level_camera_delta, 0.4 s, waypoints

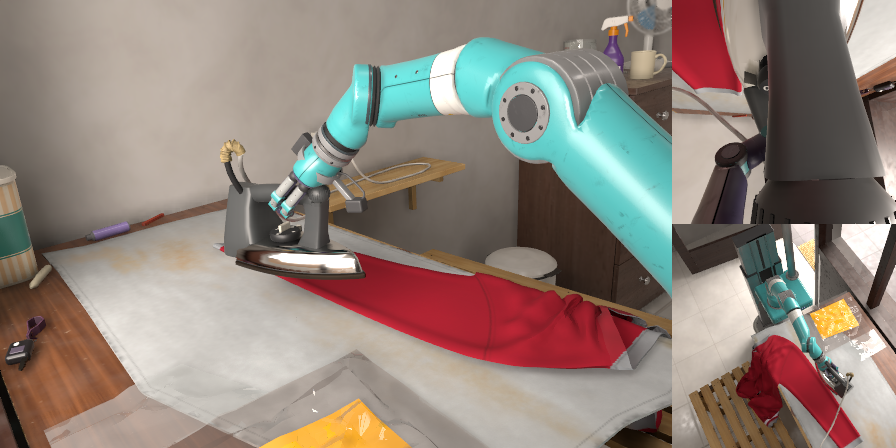R -97 247 790, -61 71 36, -51 0 -86, 0, tips 0 6 116, 10 -5 118, -10 2 121. Camera 407, -3 33 94, 100 8 0

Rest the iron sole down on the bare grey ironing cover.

R430526460500500501500t500517486i500489493m500479487
